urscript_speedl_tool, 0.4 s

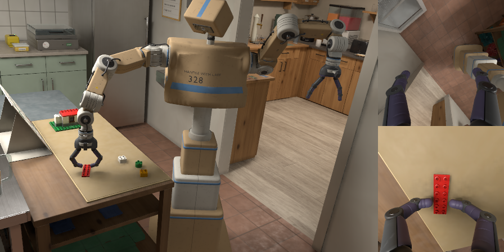R -371 801 1362, 0 100 0, 98 0 18, 30, tips 0 -24 130, 0 23 130. L 651 448 1544, 0 100 0, -100 0 -6, 126, tips 0 75 146, 0 -74 147. Base. Camera 831, 3 38 92, 100 -9 0

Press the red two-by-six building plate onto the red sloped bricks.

speedl(in_tool([0.001, -0.001, 0.025, -0.01, 0.01, 0.00]), a=5) # right
rq_move(195) # right
set_thumb([0.000, 0.000, 0.000]) # right
set_index([0.000, 0.000, 0.000]) # right
speedl(in_tool([0.000, 0.000, 0.000, 0.00, 0.00, 0.00]), a=5) # left
rq_move(0) # left
set_thumb([0.000, 0.000, 0.000]) # left
set_index([0.000, 0.000, 0.000]) # left
set_base([0.000, 0.000, 0.000])
